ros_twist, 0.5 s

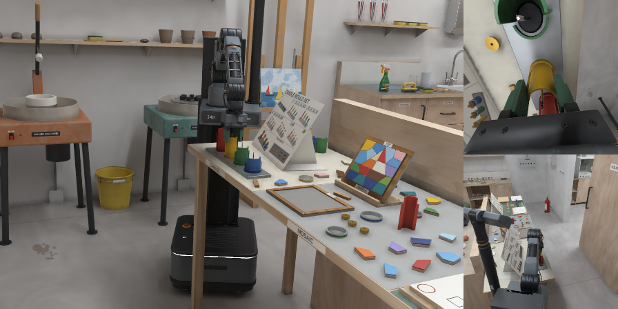R 601 52 942, 0 0 -100, 39 -92 0, 43. Base. Camera 2606 -2 1426, -96 3 -27, 1 100 5

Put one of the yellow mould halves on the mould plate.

twist: {linear: {x: 0.000, y: 0.000, z: 0.000}, angular: {x: 0.00, y: 0.00, z: 0.01}}
gripper: {position: 0.054}
cmd_vel: {linear: {x: 0.000, y: 0.000}, angular: {z: 0.000}}
